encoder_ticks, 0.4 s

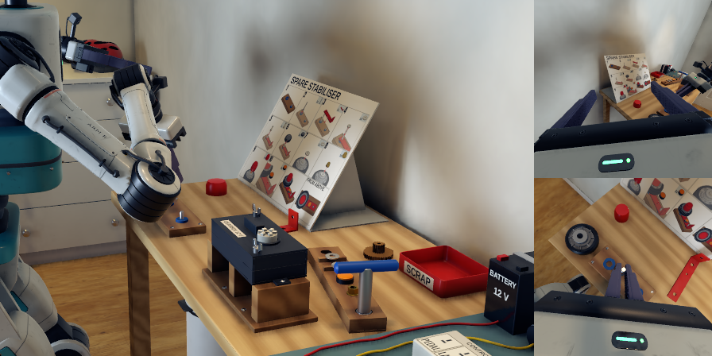R joints 48 25 -63 134 -137 98 42, 367 -1 90, 36 34 -87, 70 -72 0, 9. L joints -40 34 71 122 -55 71 -38, 335 410 270, 80 -57 -17, -53 -81 24, 128. Torso joints 319. Base. Camera 123 -1586 560, 26 92 -28, 96 -27 2
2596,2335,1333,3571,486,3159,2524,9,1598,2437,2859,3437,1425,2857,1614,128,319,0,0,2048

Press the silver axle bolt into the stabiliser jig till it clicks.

2594,2329,1328,3568,479,3158,2525,0,1598,2437,2859,3437,1425,2858,1614,128,319,0,0,2048
